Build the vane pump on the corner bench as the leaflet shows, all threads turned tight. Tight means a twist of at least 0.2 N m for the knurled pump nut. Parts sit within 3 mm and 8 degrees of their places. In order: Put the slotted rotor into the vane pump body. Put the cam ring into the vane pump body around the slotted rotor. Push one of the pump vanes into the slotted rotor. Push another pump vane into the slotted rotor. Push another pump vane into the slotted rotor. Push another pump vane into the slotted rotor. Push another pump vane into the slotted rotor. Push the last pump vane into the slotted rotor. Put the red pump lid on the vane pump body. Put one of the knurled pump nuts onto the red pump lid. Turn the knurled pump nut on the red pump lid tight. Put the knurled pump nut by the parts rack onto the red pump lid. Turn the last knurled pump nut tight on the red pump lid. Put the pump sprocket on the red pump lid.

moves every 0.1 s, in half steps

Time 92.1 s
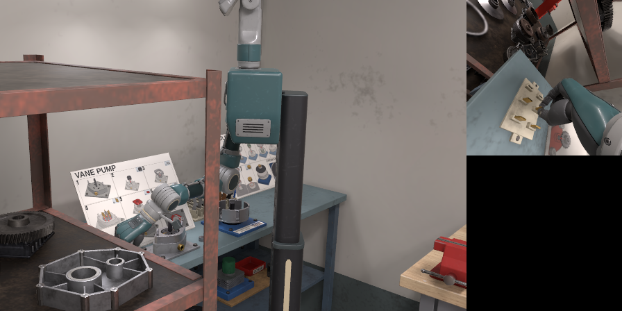C513 R426669615472594520428493431000t515540624i517553625m507544571r490540563l479539557e499626694

Rt501511497m500500497l501501498
Rm500500497r500500497l500500498
R502498498i501490496m500500497l500500498
R502488498
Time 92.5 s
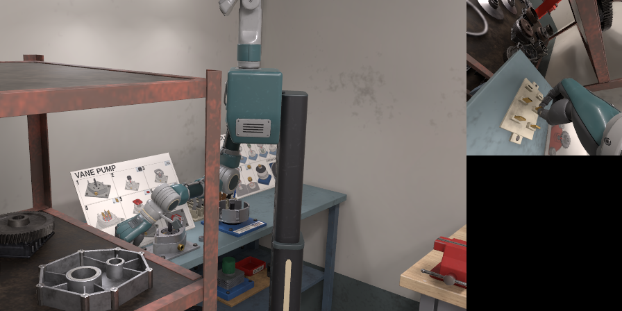C513 R426669615472594520428493431000t515540624i517553625m507544568r490540560l479539554e499626694

R502476500498502500500m500500497r500501497l500501498
R506458506498506500500
R514446516496512498500t502511496m500500497l500501498
R524434534494520494500
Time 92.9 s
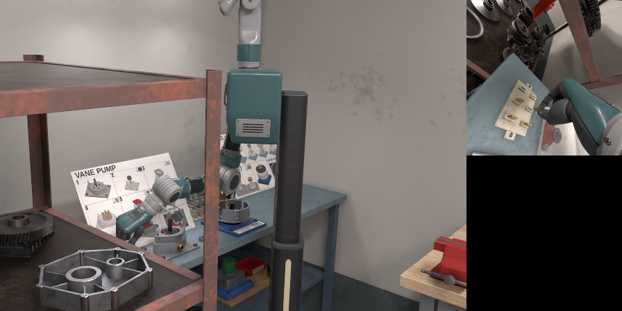C513 R427661617473594520425492434000t515540624i517553625m507544565r490541557l478540552e500626694

R536430552492524492500m500501498r500501499l500501499
R545434566490526492500
R551444574490528492500e548502536
R555458578490528492500r499501499l500501500
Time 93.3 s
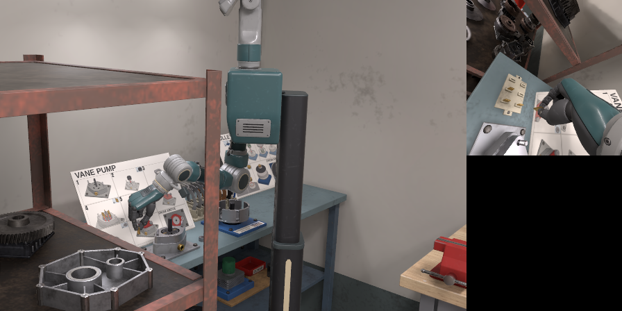C513 R436647630482597517414493450000t515540624i516553625m507545563r490542556l478541551e509627700

R559470577492526492500
R561484571492524492500
R559498563492522494500
R550516550492520494500
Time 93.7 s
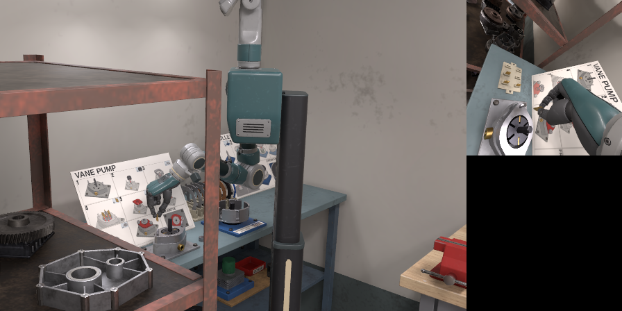C513 R446643643489599513407494465000t515540624i516553625m507545563r489542556l478542551e524625709

R542528536494516496500
R530532522496512496500
R520530514498508498500
R510522506500504498500
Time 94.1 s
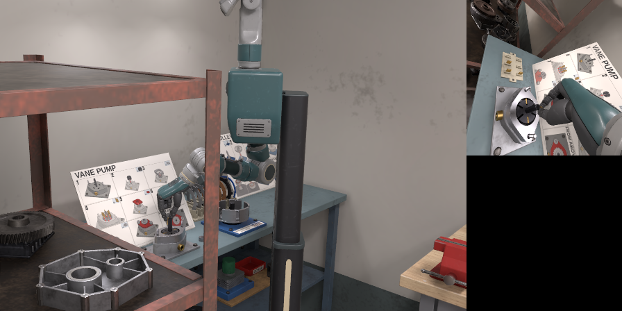C513 R455649651493599509403495476000t515540624i516553625m507545563r489542556l478542551e533622715

R504514500
hold
hold
hold
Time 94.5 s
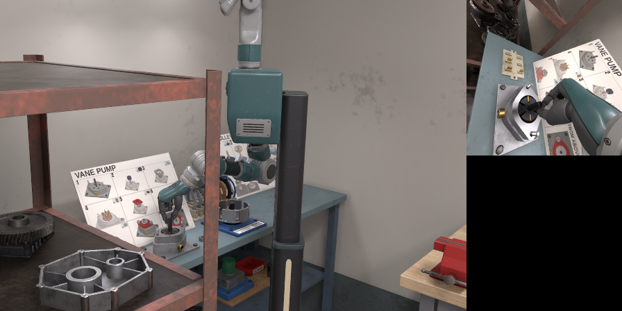C513 R455651651494599510403496476000t515540624i516553625m507545563r489542556l478542551e534622715

hold
hold
hold
hold
R500504502498502502500
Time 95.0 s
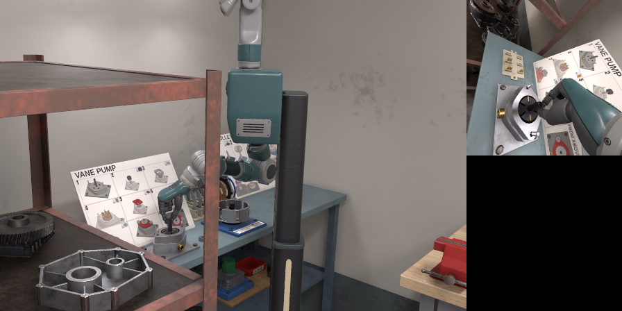C513 R455651651494599510403496476000t515540624i516553625m507545563r489542556l478542551e534622715

R500506508
R502508510498502502500
R502508506
R500510502504500502500
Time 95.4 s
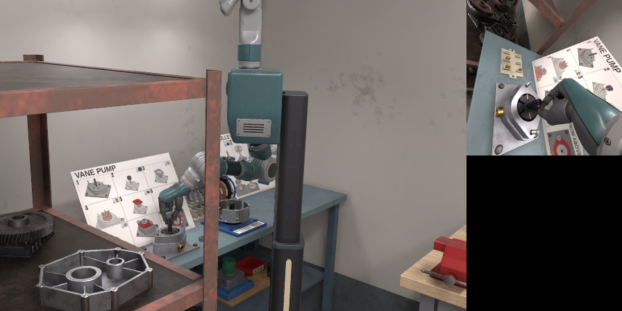C513 R455652653492599508403494478000t515540624i516553625m507545563r489542556l478542551e536621717

R500508500508500504500
R500504498512500506500
R502502496516500506500e494504490
R502504494518500506500
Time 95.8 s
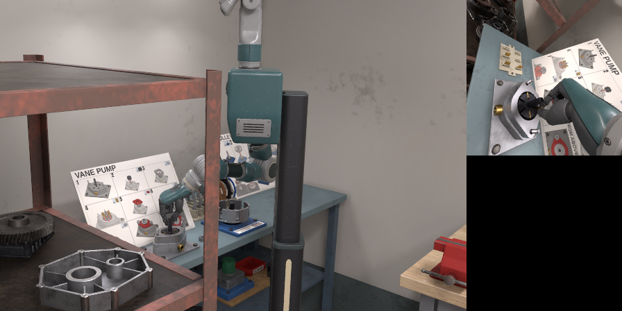C513 R455654653489598516403493477000t515540624i516553625m507545563r489542556l478542551e535621715

R502506494520500506500
R502504494518500506500
R502504494514500504500
hold
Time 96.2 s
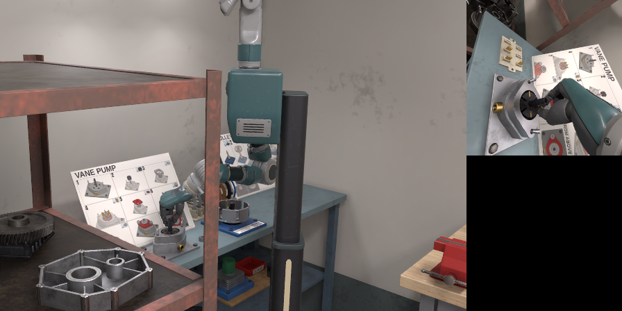C513 R455654653486595527403493476000t515540624i516553625m507545563r489542556l478542551e535622712

R500500496502500502500
R500500498
hold
hold
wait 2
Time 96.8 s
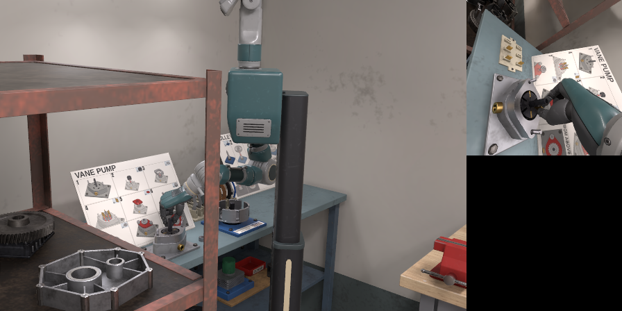C513 R455655653485595529403492476000t515540624i516553625m507545563r489542556l478542551e535622711

R502502498498500498500
R502504498496500498500
R500506498496500498500t500508497i501491497
R500506496496500498500t500503499i500497499
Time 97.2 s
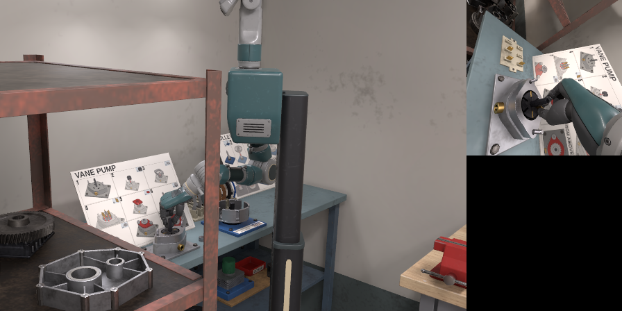C513 R455655653486595526403493476000t515540624i516553625m507545563r489542556l478542551e535622712

Rt500499500i500501500
R502502498498500500500t500499500
Rt501498500i500502500
Rt501497500i500502500
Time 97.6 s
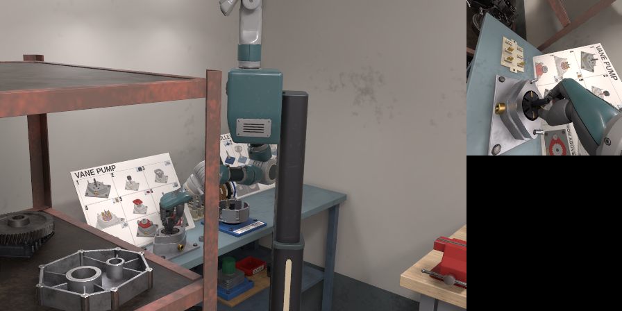C513 R455656652486596525403492476000t514539624i516556625m507545563r489542556l478542551e535622712

R500500498t501493500i499506499m500500502r500499501l500499501
R500490498t501491501i499506500r501497503l500500503
R498478498t501491501m500499507r500498506l500499504
R484462494502494500500t500496501m500499504r500499505l501498506
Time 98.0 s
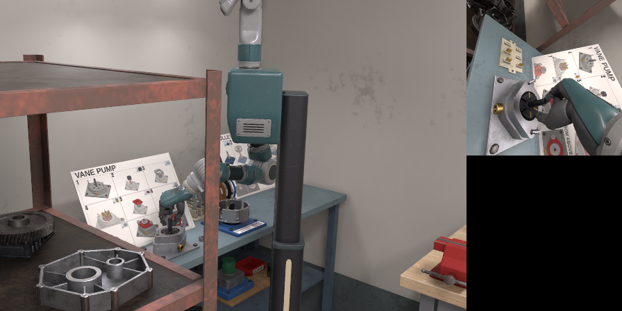C513 R455653652486596525403493476007t515531624i515562625m507544567r490540560l478541554e535622712

R468454484502488500500t499500500m499499507
R450464462504482502500t500502500m499500505r500500502l501500502
R439482439504478502500m500500505r500500502l500500502
R445508420504476500500
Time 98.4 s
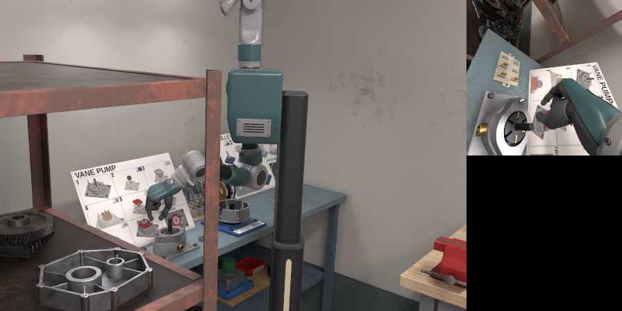C513 R444647644482595525408493463006t515532625i515562625m506543573r490540563l478540558e524625706

R457528412504474500500r500500502l501499502e438510459
R469540410504474502500r500500502e446506464
R475542412502474504500
R483542416502474502500
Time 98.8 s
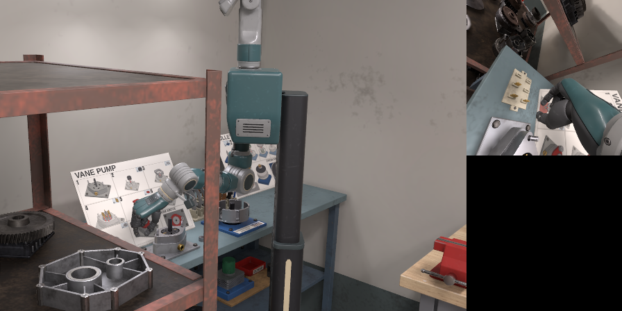C513 R437655625477594524416493446006t515532625i515562625m507544574r490540565l479539560e512627697

R489540422500476502500
R493536434500480502500
R495530444500484502500
R496522456500488500500
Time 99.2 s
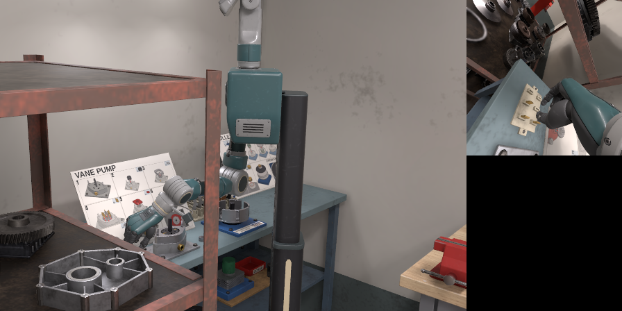C513 R435662612473594522425493435006t515532625i515562625m507544574r490540565l479539560e507627690

R498518466500490500500
R500510478500492500500
R502506488
R502502494
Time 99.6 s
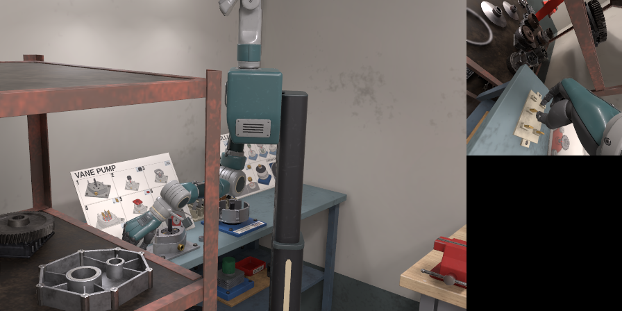C513 R434664608472594521428493431006t515532625i515562625m507544574r490540565l479539560e504627688

hold
hold
R502500500
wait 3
R502506500
R502514502
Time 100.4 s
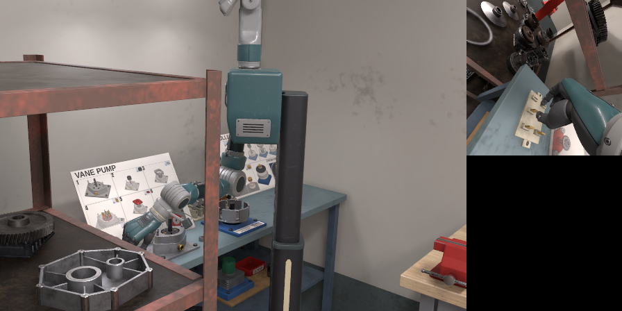C513 R434665608472594520427493432006t515532625i515562625m507544574r490540565l479539560e504627688

R502520502
R502520502t500503500i500497500
R502514500t500505500i501495500
R502510500t500505500
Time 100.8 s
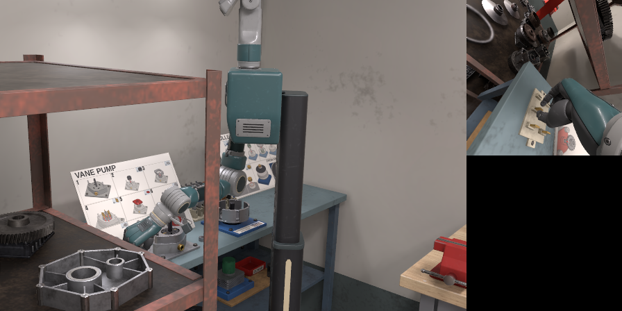C513 R434668608472594521427493432001t515535625i516559626m507544574r490540566l479539560e505627688

Rt500505500i501495500
Rt500505500i500495500
Rt500505500i500495500
Rt500502500i501495500
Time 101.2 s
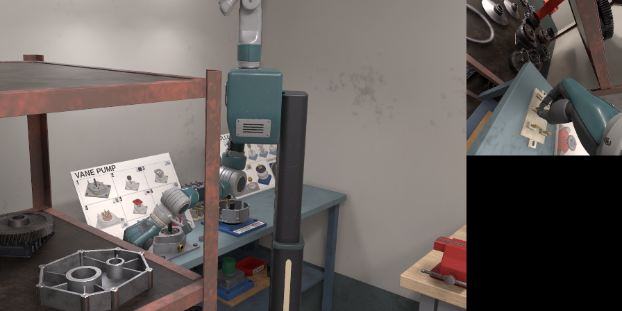C513 R434669608472594520427493432000t515539625i516555626m507544574r490540566l479539560e505627688

Rt500504498i501496498l500500499
Rt501509496i502492496m500500497r500501498l500500498
Rt501513495i501490495r500500497l501500497
Rt501512496m500500497
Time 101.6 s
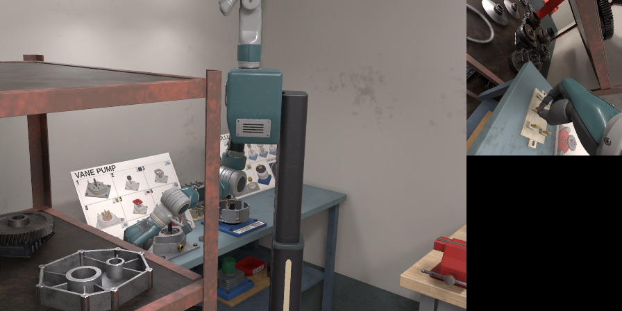C513 R434669608472594521427493432000t515540624i516553625m507544571r490540563l479539558e505627688

Rt501510496m500500497r500500497l501500497
Rm500500497r500500497
R502498498m500500497l500500498
R502488498m500500497r500501497l500500498
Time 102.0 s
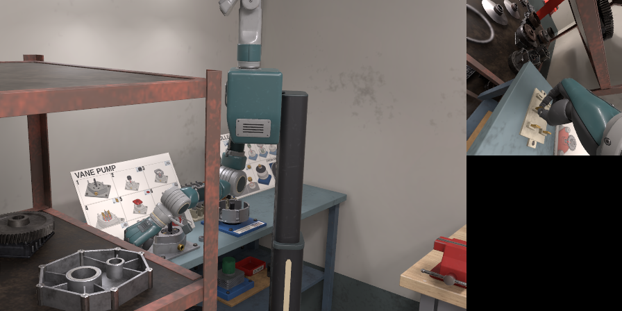C513 R434669608472594521427493432000t515540624i516553625m507544568r490540561l479539555e505627688

R504474500
R510454510496506498500m500500497r500501497l500501498e502500508
R518442522494514496500
R530432540490524492500t502510497m500500497r500501498l500501498
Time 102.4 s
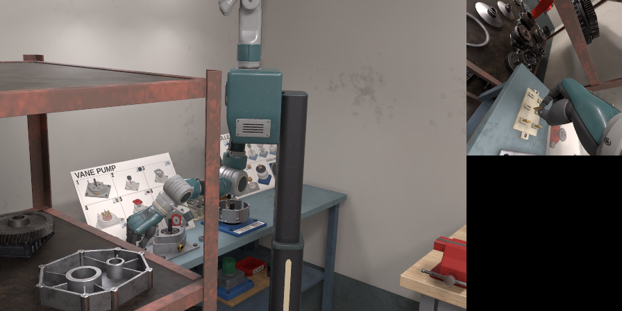C513 R437658611475595519423492437000t515540624i516553625m507544565r490541557l479540553e506627689

R543428556488532490500
R553438570486534490500
R555454580488534492500m500501499r499501499l500501499
R555470582490532492500
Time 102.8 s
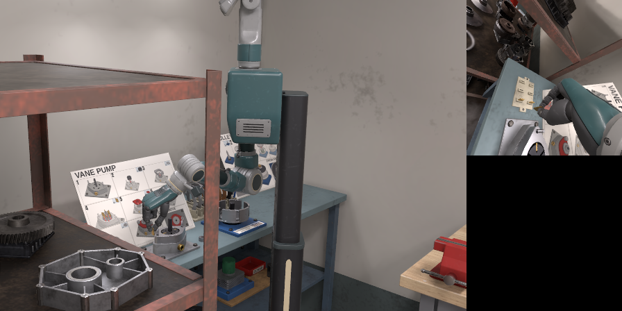C513 R447647626486598514410493458000t515540624i516553625m507544563r490542556l478541551e519627694

R553484580490530492500
R545500570492526492500e560486547
R537512558494520494500e548486546
R524522540496516496500
